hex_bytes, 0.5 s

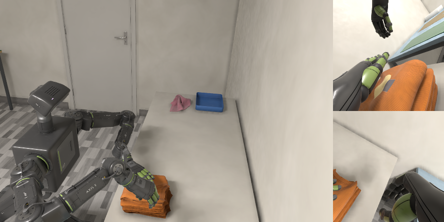R -48 841 832, 4 98 21, 99 -1 -11, 29, tips 15 25 124, 21 69 125, 4 69 125, -12 70 122, -28 72 109. L -95 966 1012, 35 83 -45, -51 56 65, 30, tips 56 -104 75, 27 -144 97, 4 -153 102, -18 -145 97, -40 -123 85. Base. Camera 1827, 2 47 88, 100 -4 0

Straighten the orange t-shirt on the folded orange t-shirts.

8037E7803800800800B1580080080080080080080080080080080080080080080080186D88E800800800B12800800800800800800800800800800800800800800800800800800
